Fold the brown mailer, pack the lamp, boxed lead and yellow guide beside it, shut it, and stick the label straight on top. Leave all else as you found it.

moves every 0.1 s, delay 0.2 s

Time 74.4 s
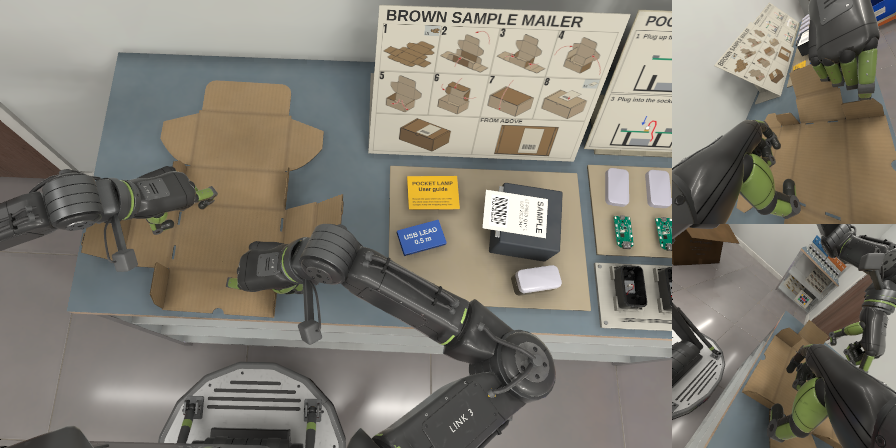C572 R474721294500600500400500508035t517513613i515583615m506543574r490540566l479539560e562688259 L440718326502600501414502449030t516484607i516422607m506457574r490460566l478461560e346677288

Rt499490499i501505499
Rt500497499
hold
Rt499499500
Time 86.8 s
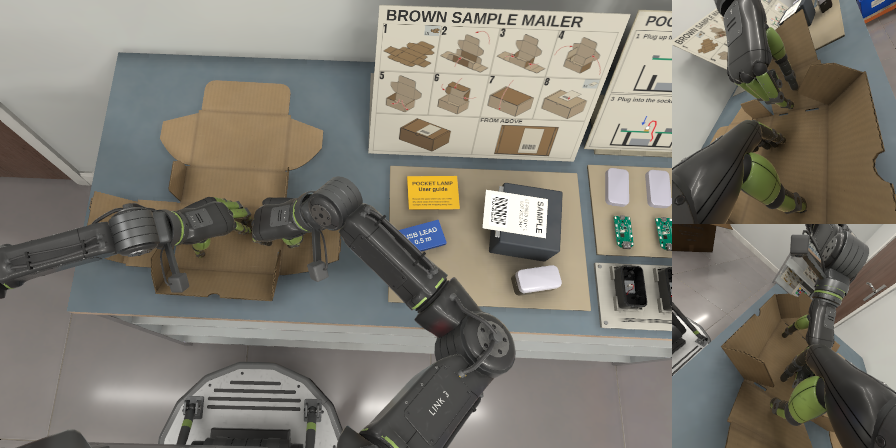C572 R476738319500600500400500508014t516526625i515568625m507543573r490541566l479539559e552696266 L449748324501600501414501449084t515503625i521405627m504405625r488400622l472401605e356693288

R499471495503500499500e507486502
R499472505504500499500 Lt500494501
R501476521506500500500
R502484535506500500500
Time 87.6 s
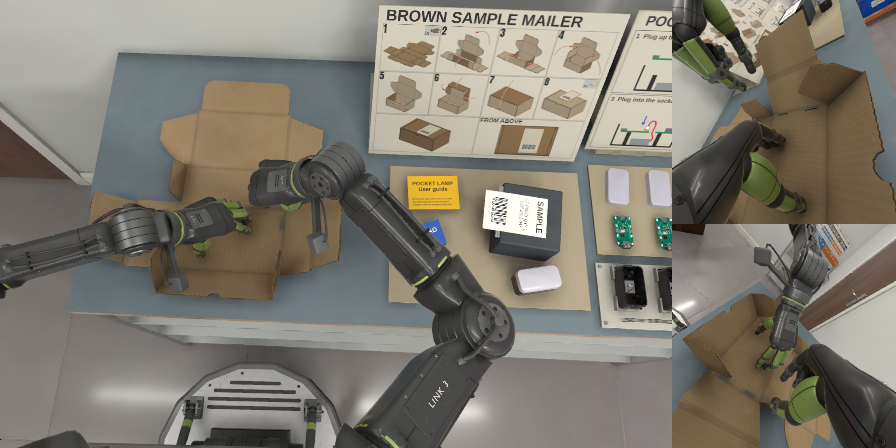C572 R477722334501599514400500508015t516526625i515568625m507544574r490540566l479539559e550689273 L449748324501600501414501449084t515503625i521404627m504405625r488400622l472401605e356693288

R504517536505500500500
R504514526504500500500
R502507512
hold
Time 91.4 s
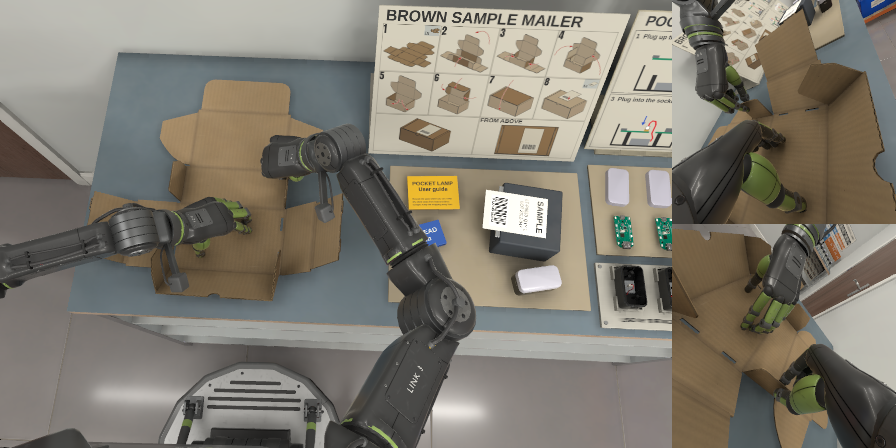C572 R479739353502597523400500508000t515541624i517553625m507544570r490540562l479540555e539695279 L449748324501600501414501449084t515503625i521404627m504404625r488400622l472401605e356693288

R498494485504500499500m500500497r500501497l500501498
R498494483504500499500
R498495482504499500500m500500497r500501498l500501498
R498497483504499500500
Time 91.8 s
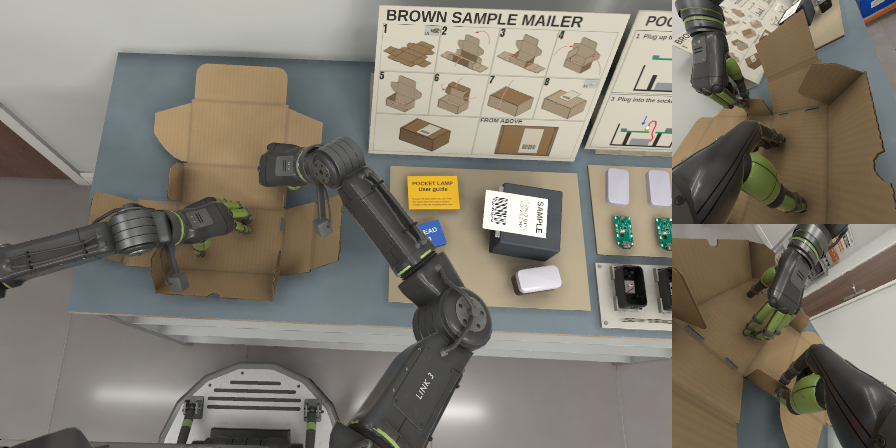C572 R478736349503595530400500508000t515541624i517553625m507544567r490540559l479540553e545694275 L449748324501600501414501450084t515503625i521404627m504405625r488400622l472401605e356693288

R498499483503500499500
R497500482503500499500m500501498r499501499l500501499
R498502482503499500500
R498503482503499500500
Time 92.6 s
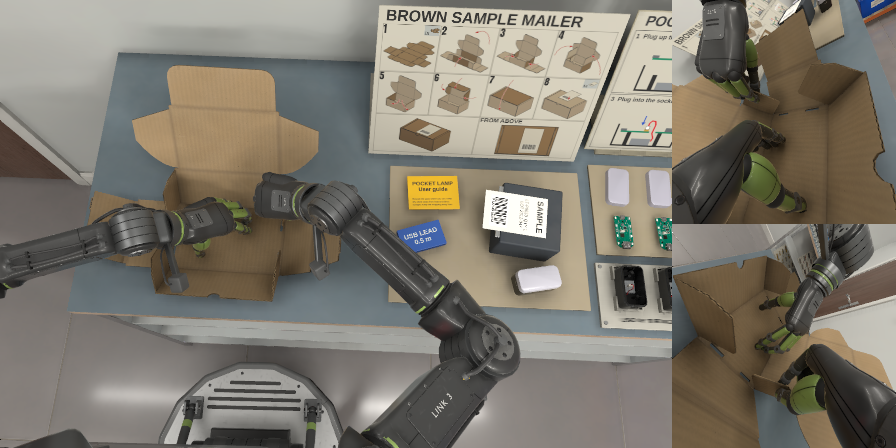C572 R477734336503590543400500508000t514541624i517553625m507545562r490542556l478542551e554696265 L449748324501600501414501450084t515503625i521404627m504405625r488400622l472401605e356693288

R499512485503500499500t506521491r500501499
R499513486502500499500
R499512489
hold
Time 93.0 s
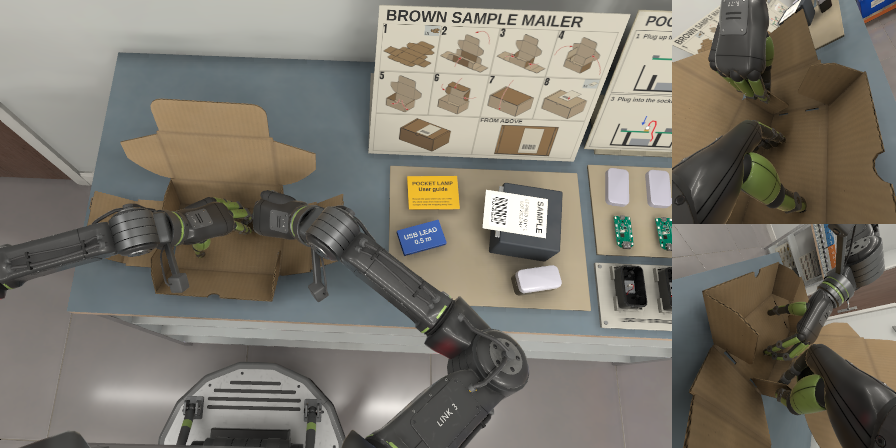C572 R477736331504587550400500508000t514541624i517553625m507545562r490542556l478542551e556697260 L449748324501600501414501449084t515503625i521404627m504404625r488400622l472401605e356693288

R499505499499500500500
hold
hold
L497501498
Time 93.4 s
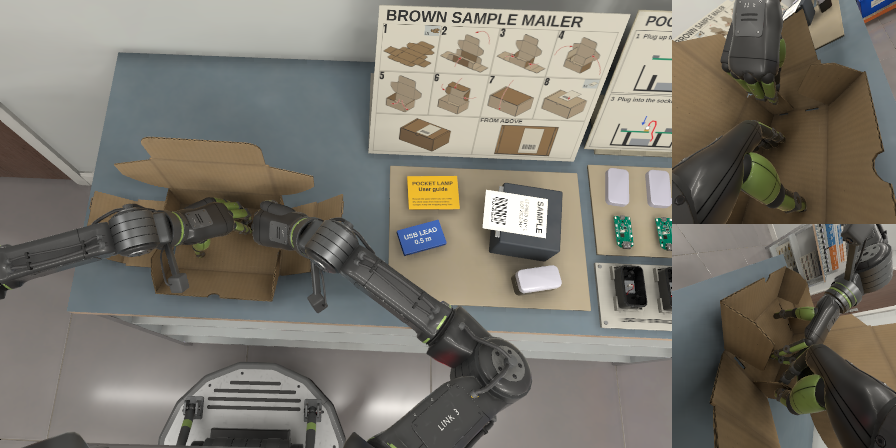C572 R476738328504586551400500508000t515541624i517553625m507545562r490543556l478542550e557698258 L449748324501600501414501449084t515503625i521403627m504404625r488400622l472401605e356693288

L497490498
L498474500t501495501
L499461501t500507498i500498498m500498500e495480506
L498458500t500508498e496478507
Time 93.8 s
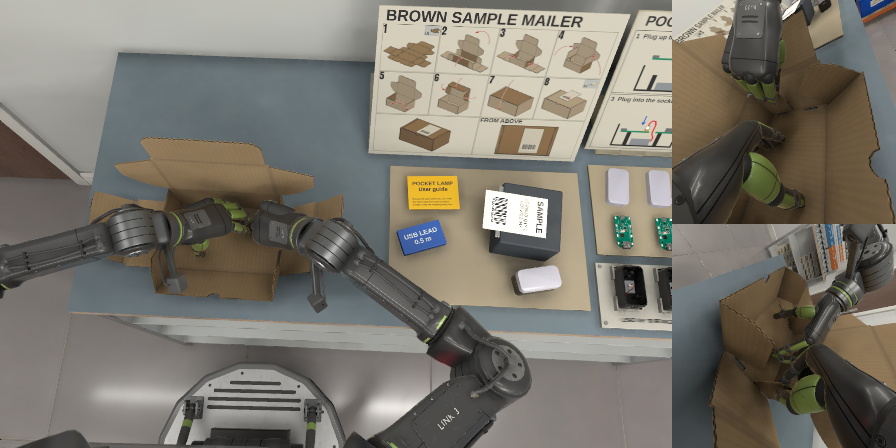C572 R476738328504586550400499508000t515541624i517553625m507545562r490543556l478542550e557698257 L449747323500600500414501449080t515498626i521403627m504404625r488400622l472401605e355692288

L498458500t500507499i500498499e497478507
L499458500i500499500
L497460500500501499500t500501500
L485471495502508493500
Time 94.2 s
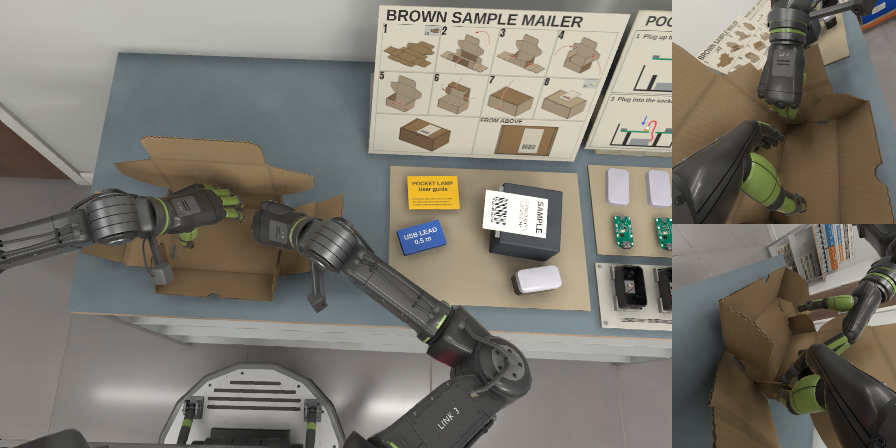C572 R476738328504586550400500508000t515541624i517553625m507545562r490543556l478542550e557698257 L448730324501600501414502449088t515504624i521401625m504402625r488400622l472401605e353683290

L472482490504514487500
L466487486505517484500
L466488485506518483500
L469491483506518483500
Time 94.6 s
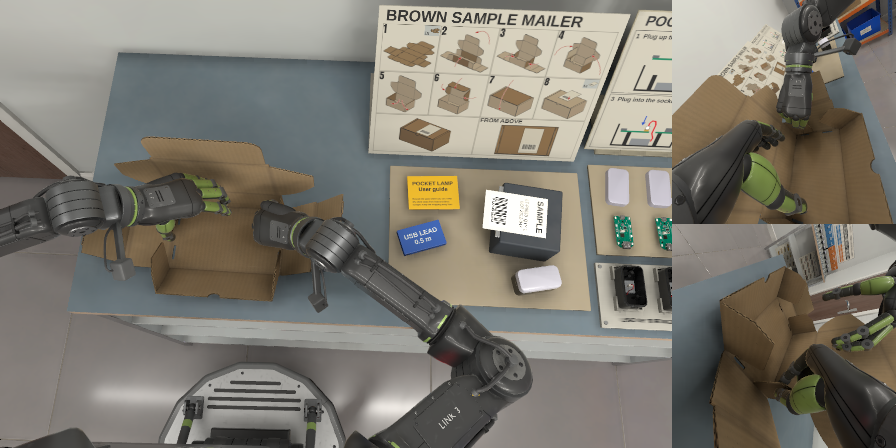C572 R476738328503586550400499508000t515541624i517553625m507545562r490543556l478542550e557698257 L442717322511599503409512459089t515505624i521401626m504402625r488400622l472401605e343679286

L472494480505517483500
L474498477505517484500
L477501477505516485500
L486501485503510490500
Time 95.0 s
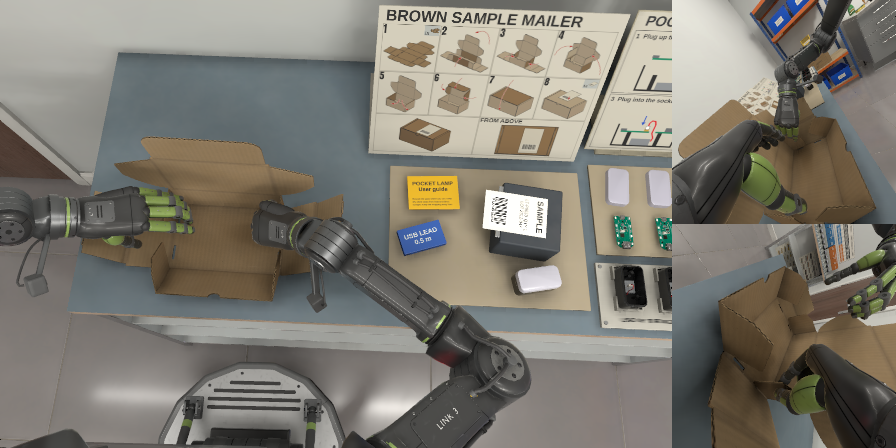C572 R476738328504586550400500508000t515541624i517553625m507545562r490543556l478542550e557698257 L429712314538593505409538486089t515505624i521401626m504402625r488400622l472401605e328681269

L495500495501504496500
hold
Rt506522491
L501500499
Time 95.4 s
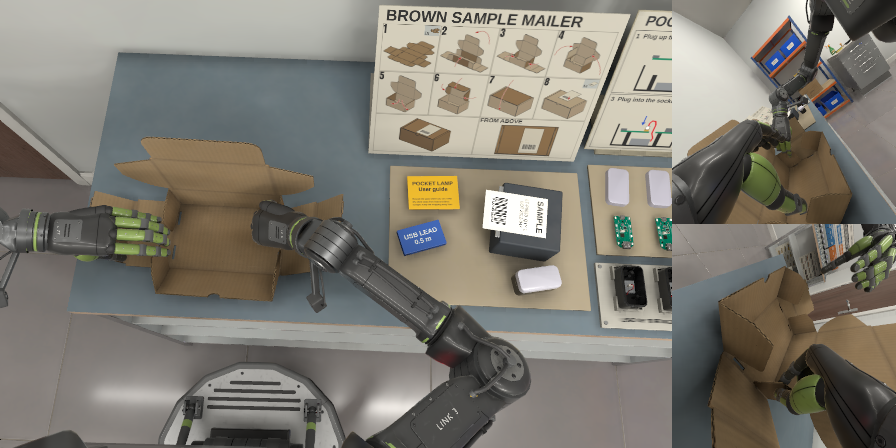C572 R476738328504586550400500508000t515541624i517553625m507545562r490543556l478542550e557698257 L423712308552585503415552502089t515505624i521401626m504402625r488400622l472401605e323685260

hold
Lt505497501i500498499m500499500
Lt531480501i502486495m500490500r499497500
Lt554452489i503472487m500476498r498485497l498495497
Lt551427469i505464478m500456484r497472490l494488493
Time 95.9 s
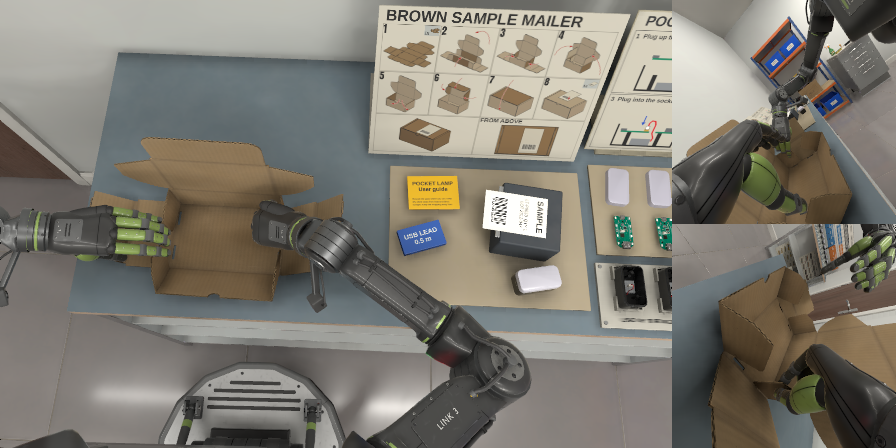C572 R476738328504586550400500508000t515541624i517553625m507545562r490543556l478542550e557698257 L423712308552586502414552502088t516504625i521401625m504401625r488400622l472401605e323685260

Lt518418454i504470477m501462482r496465481l491483487
Lt489438462m501477485r497476485l491485487
Lm500490491r498488491l495490490
Li501497496m500494493r499492492l497494493
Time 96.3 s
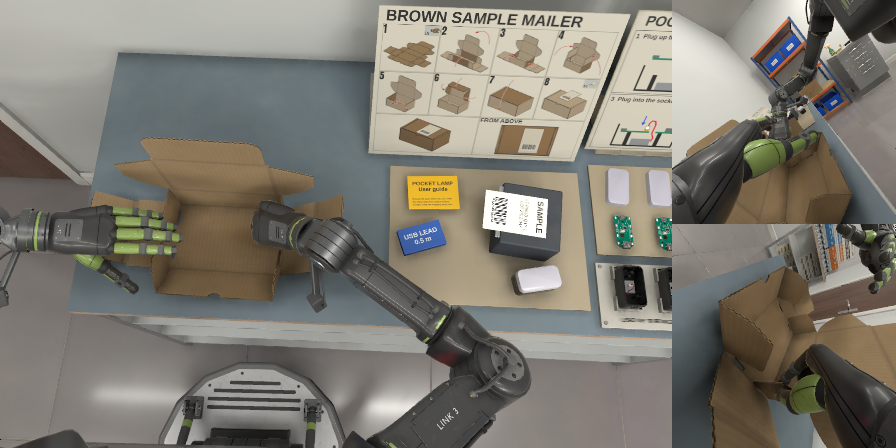C572 R476738328504586550400500508000t515541624i517553625m507545562r490543556l478542550e557698257 L423712308552586502414552502056t579431596i526363604m504359613r485372612l466389598e323685260

Lt492495498l498496495
Lt526516495
Lt530518495r500499499
Lt532523494
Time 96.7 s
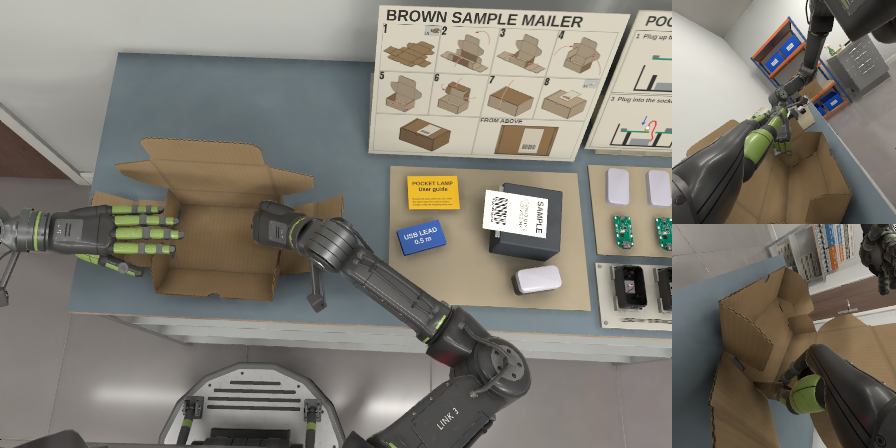C572 R476738328504586550400500508000t515541624i517553625m507545562r490543556l478542550e557698257 L423712308552586502414552502031t559398576i527356597m504348602r482356599l461382591e323685260

Lt527528491
Lt523528490
Lt517525491
Lt512523491
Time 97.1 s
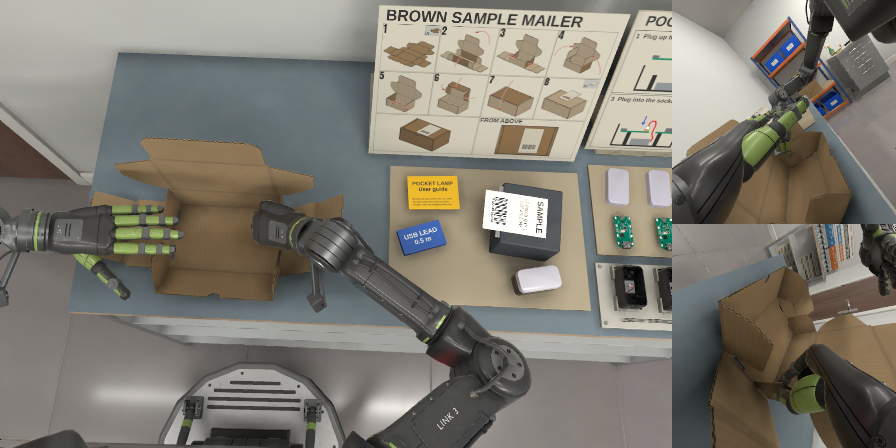C572 R476738328504586550400500508000t515541624i517553625m507545562r490543556l478542550e557698257 L423712308552586502414552502057t596423569i527357597m504347602r482355597l461381590e323685260

Lt510524490
Lt508525489
Lt506526488
Lt504526488
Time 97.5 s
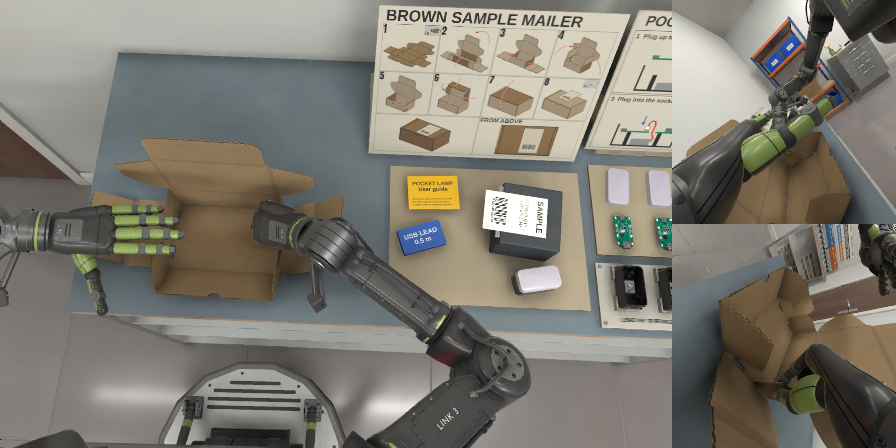C572 R476738328504586550400500508000t515541624i517553625m507545562r490543556l478542550e557698257 L423712308552586502414552502088t616455557i527357597m504347602r482355597l461381590e323685260

Lt502525488
Lt500522489
L499511498
L496531494t499507496
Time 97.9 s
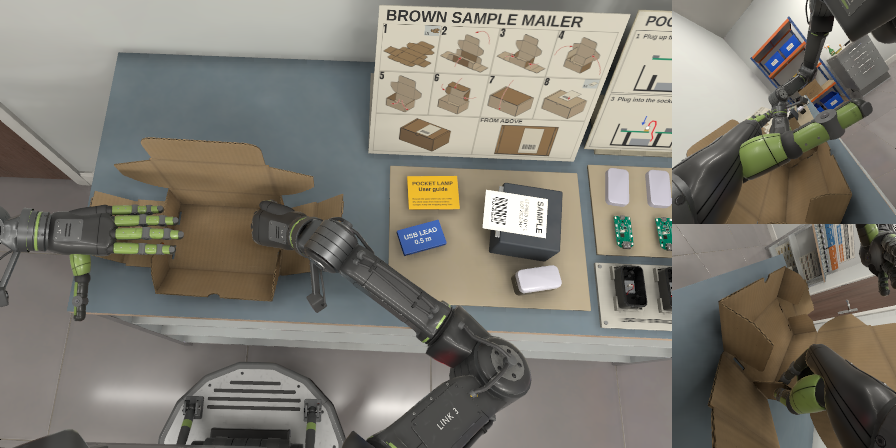C572 R476738328504586550400500508000t515541624i517553625m507545562r490543556l478542550e557698257 L423712308552586502414552502096t623487542i527356597m504347602r482355597l461381590e323685260

L494545492e500513489
L494548492e501514490
L495545493e504516492
L497541496e506516494
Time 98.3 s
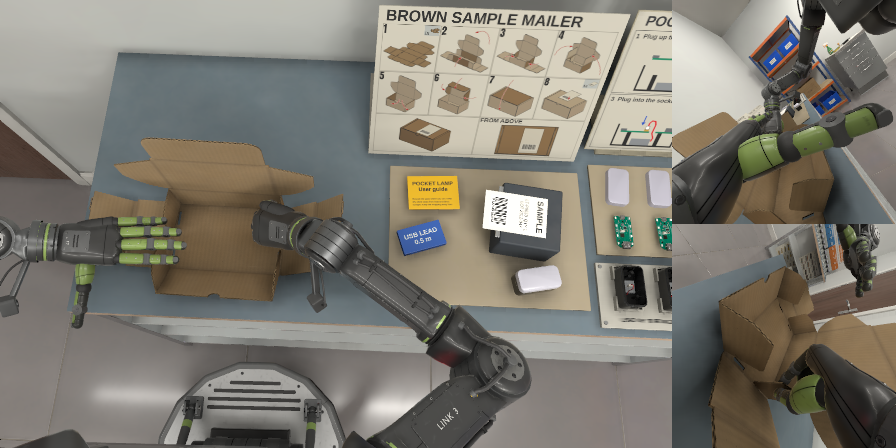C572 R476738328504586550400500508000t515541624i517553625m507545562r490543556l478542550e557698257 L422724306552585502415552502096t622498537i527356597m504347601r482355597l461381590e323688257

L499534499
L500526499
L500519500
L500515500
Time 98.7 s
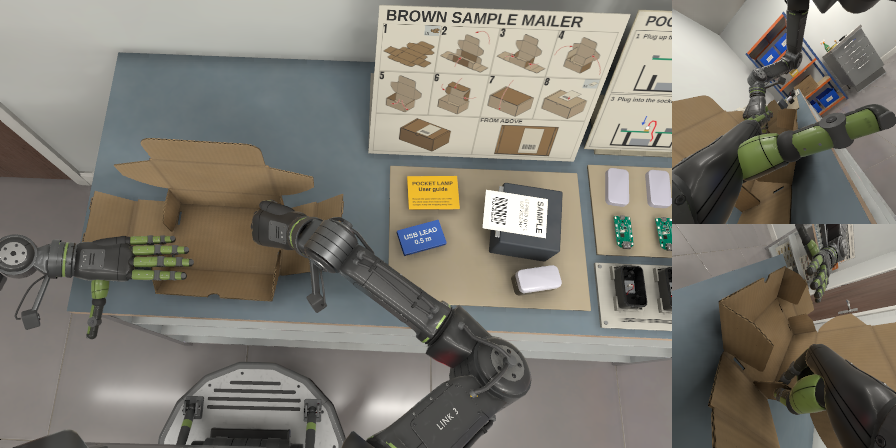C572 R476738328504586550400500508000t516541624i517553625m507545562r490543556l478542550e557698257 L420742304552585502415552502096t622499536i527356597m504347601r482355598l461381590e326696254

L500510500
L500505500
L500501500
Rt507522491 Lm500500501
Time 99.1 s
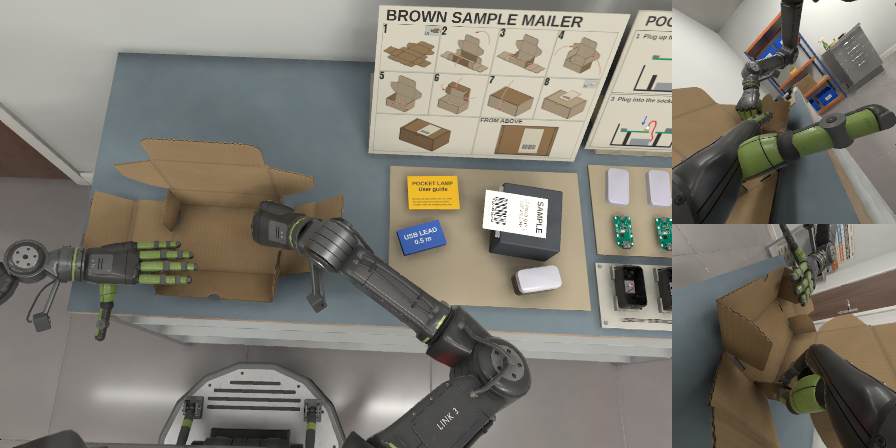C572 R476738328504586550400500508000t516541624i517553625m507545562r490543556l478542550e557698257 L420750304552585502415552503096t622499536i527356597m504347601r482355597l461381590e328699254

hold
L500501499
L500504500
L501505504l500498498
L501504510
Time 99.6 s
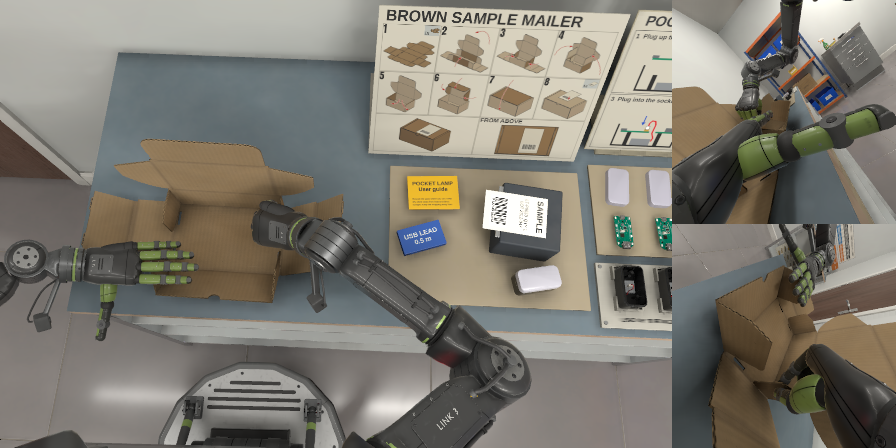C572 R476738328504586550400500508000t516541624i517553625m507545562r490543556l478542550e557698257 L420750304552585503415552503096t622499536i527356597m505346601r482355597l461381590e328699254

L501505515
R501503500 L501506516r499500499
L501507516r500501500
L501508517m501501501r501500500
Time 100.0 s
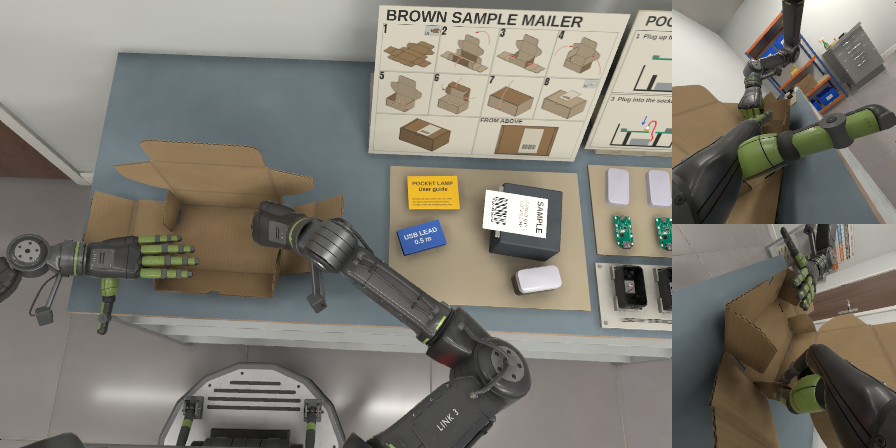C572 R476738328504586550400500508000t516541624i517553625m507545562r490543556l478542550e557698257 L421749308553585503415553503096t622499536i527355596m505345600r482355597l461379588e330701256

L501508517m501499499r501500500
L501509516m500500501e509502513
L501510515
L501511515
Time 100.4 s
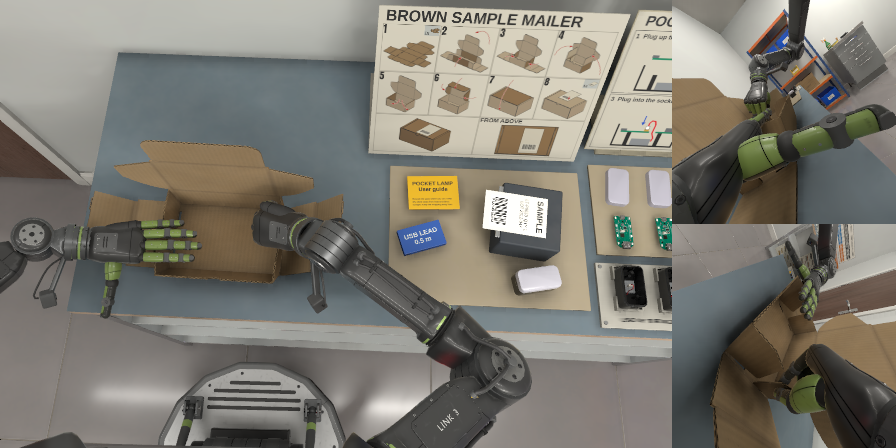C572 R476738328504586550400500508000t516541624i517553625m507545562r490543556l478542550e557698257 L422749315553585503415553503096t622499536i527353593m505346601r483355597l461379588e334702260

L501511510499500502500m500501500
L501509502496500502500
L501509498494500502500i500501501
L502509497492500502500i501500500l498502502
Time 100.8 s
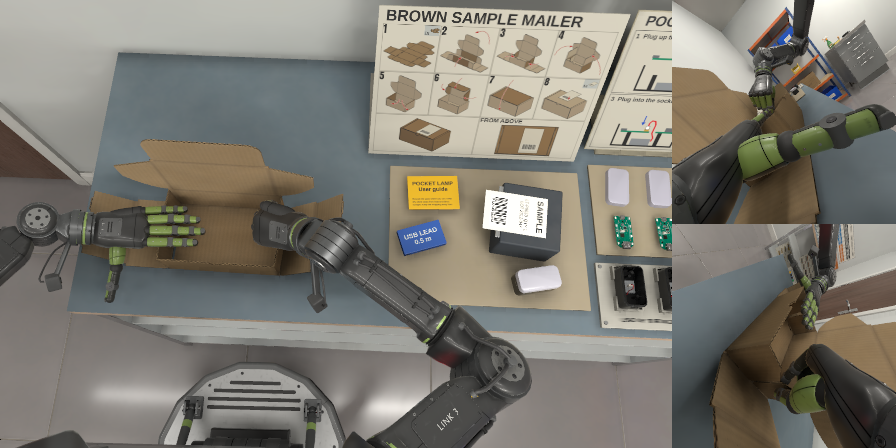C572 R476738328504586550400500508000t516541624i517553625m507545562r490543556l478542550e557698257 L422751322553585502415553502096t622499536i527353593m505347603r483356597l462378587e338703265

L502509497493500502500i500501501
L500510498495499502500
Li500501501
hold
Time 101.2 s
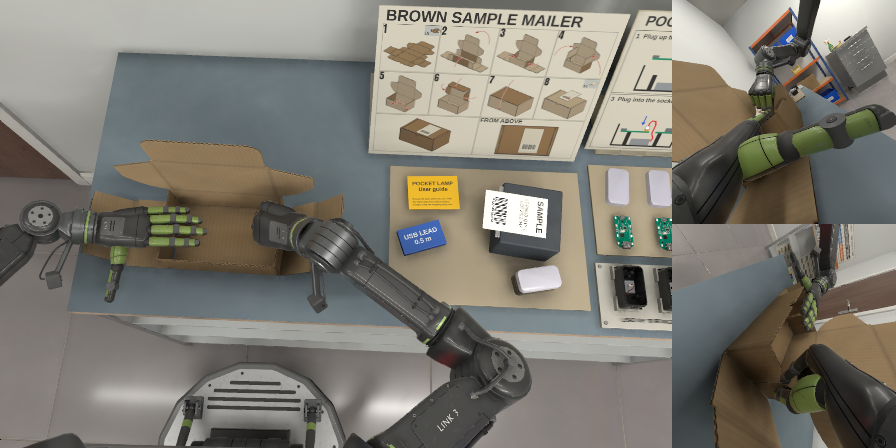C572 R476738328504586551400500508000t516541624i517553625m507545562r490543556l478542550e557698257 L423750320553585496415553500096t622499536i527354594m505347602r483356597l463376585e338703266

L499510500
L499509500
L500507500
L501507500
L500507500
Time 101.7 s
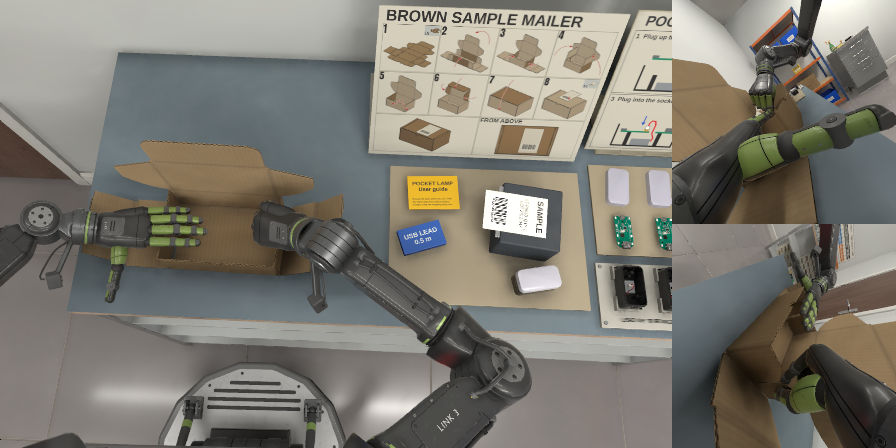C572 R476738328504586550400500508000t516541624i517553625m507545562r490543556l478542550e557698257 L423750320552585496415552499096t622499536i526355595m505347602r483356597l463377585e338703266

hold
hold
Rt506519492i503482492
Rt503508497i501492497
Rt500499500i501501500
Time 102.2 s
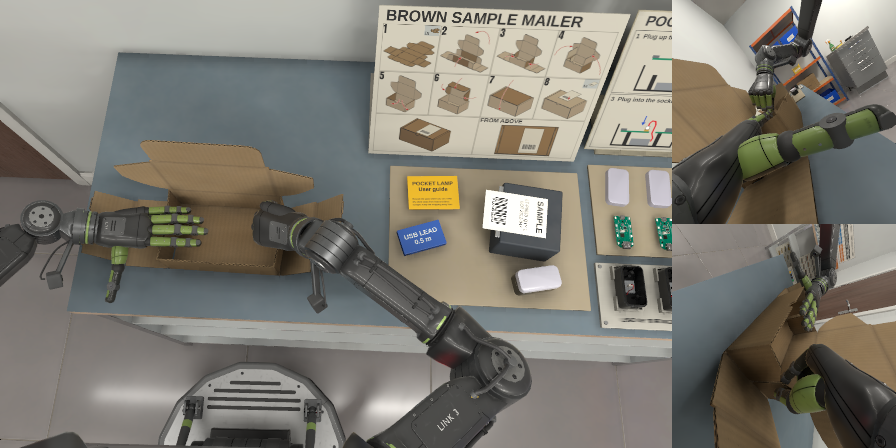C572 R476738328504586550400500508000t516541624i517553625m507545562r490543556l478542550e557698257 L423750320552585495415552499096t622499536i526355596m505347602r483356597l463377585e338703266

Rt501497500i501503500
Rt500496500i500504500
Rt500486500i499514500m500499504r500499504l500499503
Rt500485500i499514500
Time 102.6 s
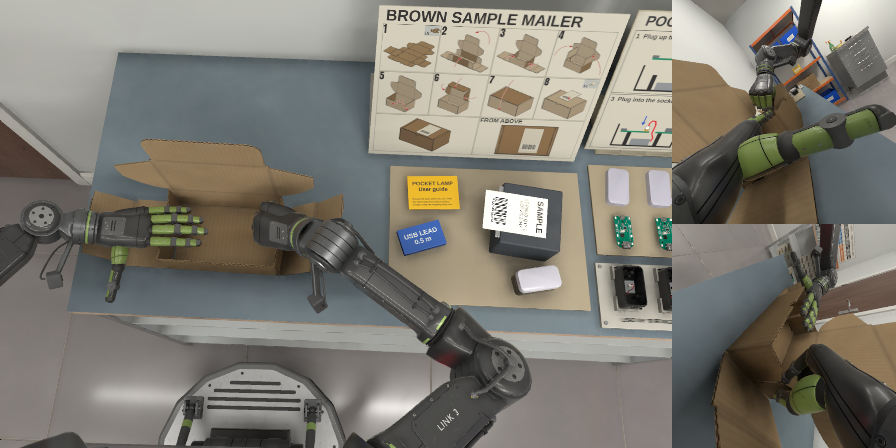C572 R476739328504586550400500508000t515539624i517555625m507545562r490543556l478542550e557698257 L423750320552585495415552499096t622499536i527355596m505347602r483356597l462377585e338703266

Rt500489500i499510500m500499508r500498507l501498506 Ll499503503
Ri499504500l501499503
Rm500500506r500500503
Rm500500504r500500502l500500502
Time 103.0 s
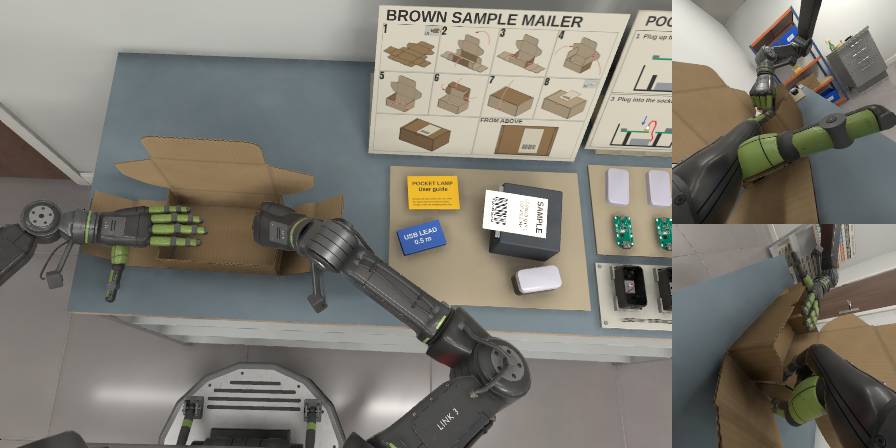C572 R476739328504587550400500508017t515525624i516569625m507544567r490541560l478540554e557698257 L423750320552585496415552499096t622499536i527356596m505347602r483356597l462377585e338703266

Rr500500502
R500498499r500500502
R500488496498500501500r500500502l500500502
R500476491496500502500 Li499499499
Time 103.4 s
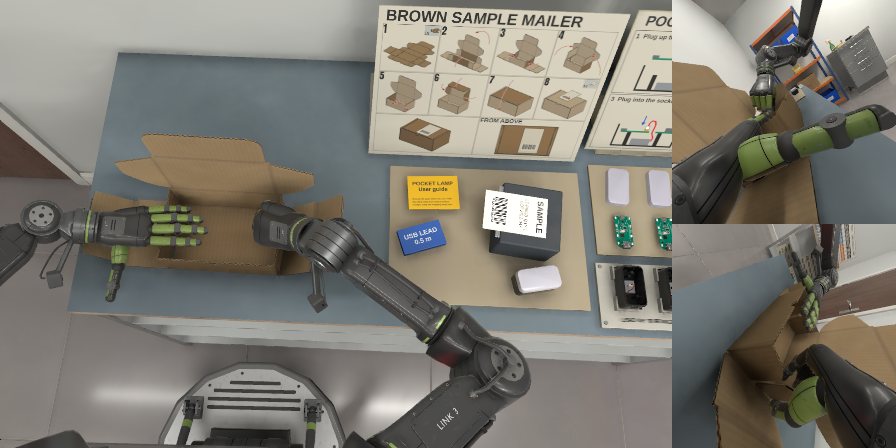C572 R476739328504587550400500508018t515523624i515570625m507543574r490541564l478540557e557698257 L423750320552585495415552498096t622499536i527356596m505347602r483356597l462377586e338703266

R500468488494499502500l501500501
R502465488492499502500
R505459488491500503500 Li500501500
R509455488490500503500l500499500 L500506499i500501501l499502502
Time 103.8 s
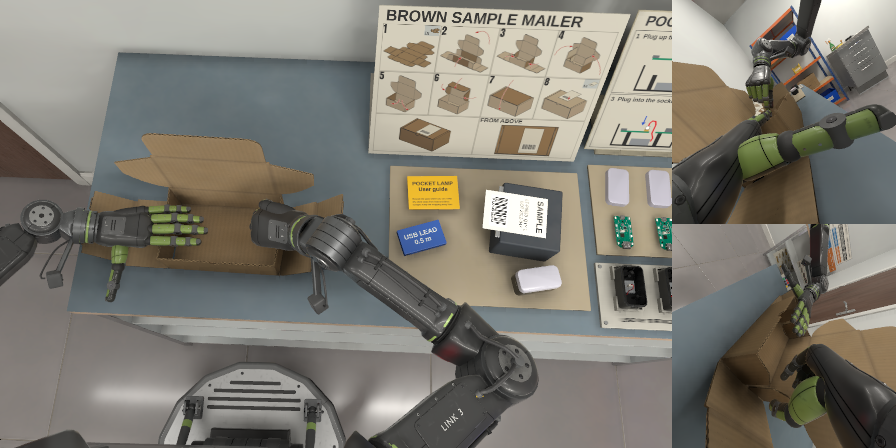C572 R476730324502589545400498507018t515523624i515570625m507543574r490541566l478540559e559694258 L423750320552585495415552498096t622499536i526355595m505347602r483356597l462377585e338703266

R520458490489499504500
R533466493488499504500
R544477496488499504500
R550487498489499504500
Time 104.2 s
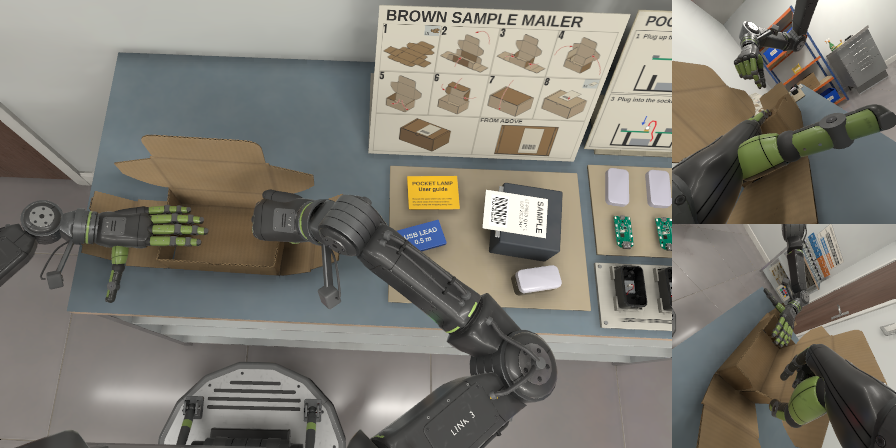C572 R481712319497595532400495507018t515523624i515570625m507543574r490541566l479539559e563686259 L423751320552585496415552499096t622499536i526355595m505347602r483356597l462377585e338703266

R552492499489500504500
R552492500489500503500
R551492500490499503500
R549492500490499503500e505490494
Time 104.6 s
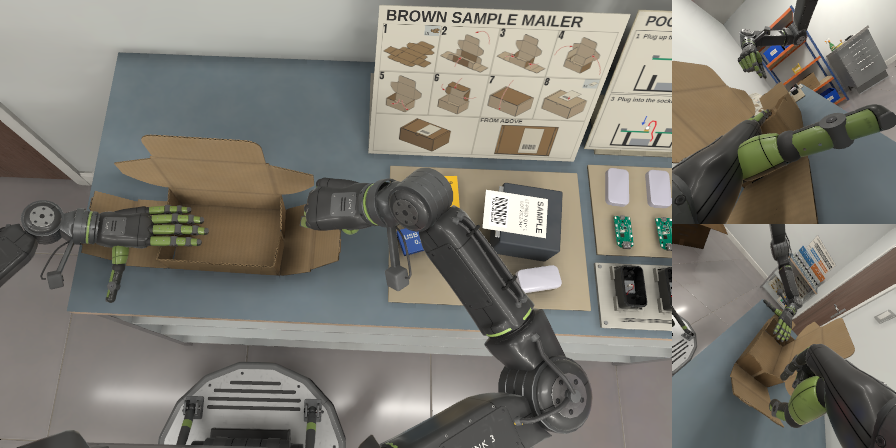C572 R502705317491598515401489507018t515523624i515570625m507543574r490541566l478539559e569679251 L424751320552585496415552498096t622499536i526355594m505347602r483356597l462377585e338703266

R533495500493500502500
R513498500
R501500500499500499500
hold
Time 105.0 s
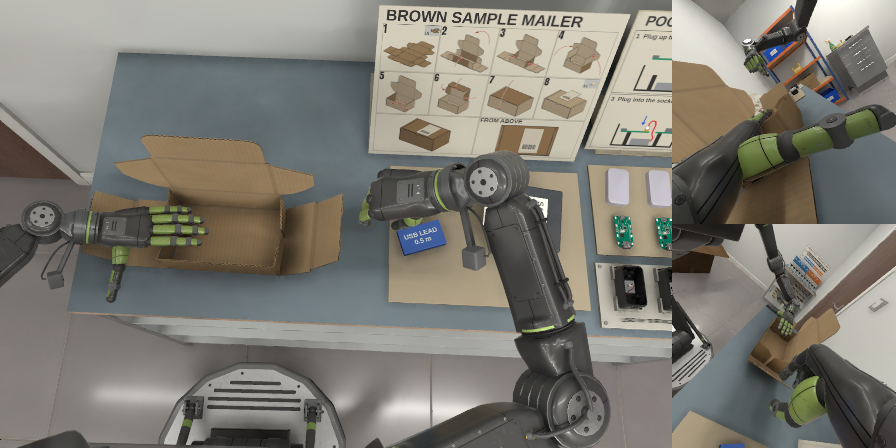C572 R521702316485599502401485508018t515523624i515570625m507543574r490541566l478539559e572675248 L424751320552585495415552498096t622499536i526355594m505347602r483356597l462377585e338703266

hold
hold
Rt499496501i500506501m499500505r500499501
Rt499484502i500517502m499504523r500497513l501498506
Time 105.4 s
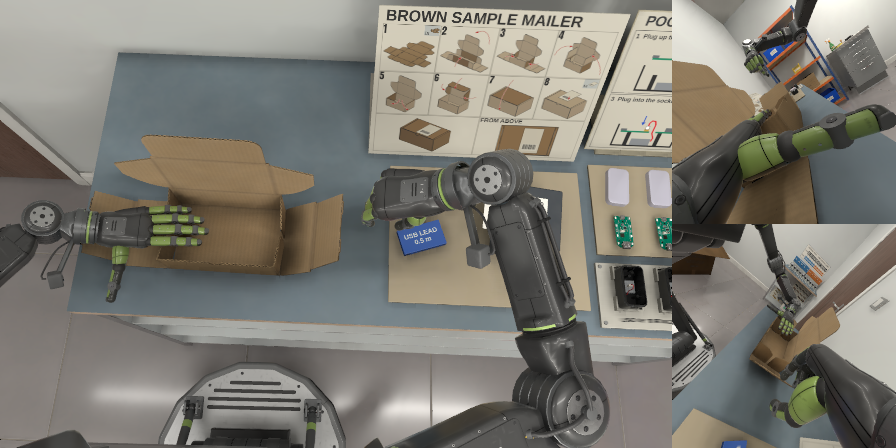C572 R522702316486599501401486508018t515523624i515570625m507543574r490541566l478539559e572675248 L424751320552585495415552498096t622499536i526355595m505347602r483356597l462377585e338703266

Rt500473500i503526500m497527543r498514543l501502529
Rt500471498i505526498m497550543r497545553l497528547
Rt501479497i505517497m499557525r498568536l492557538
Ri503509498m501533507r500547512l492555515
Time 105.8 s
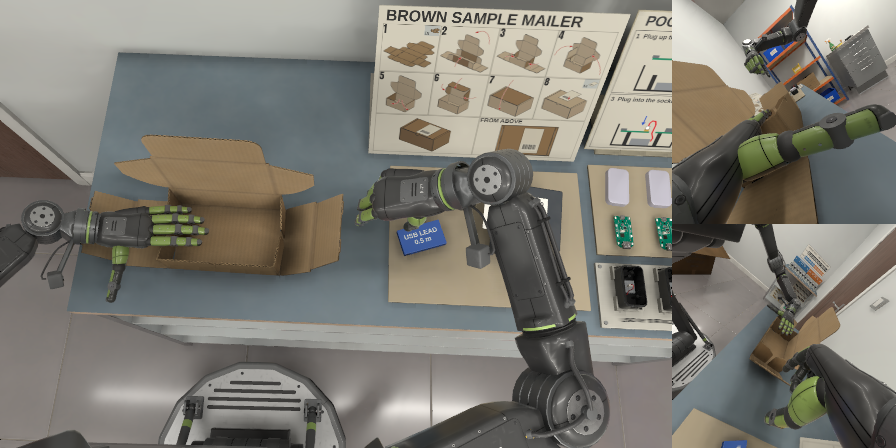C572 R522702316486599501401486508057t515503626i517592627m504557610r489543598l480537580e572675248 L424751320552585495415552498096t622499536i526355595m505347602r483356597l462377585e338703266

Rt500497499m501517500r501521499l497534496 Ll499501502
Rr500508499l500516493 Li499501501
Ll499503503
R499499500l500505497 Li499499499l499504505
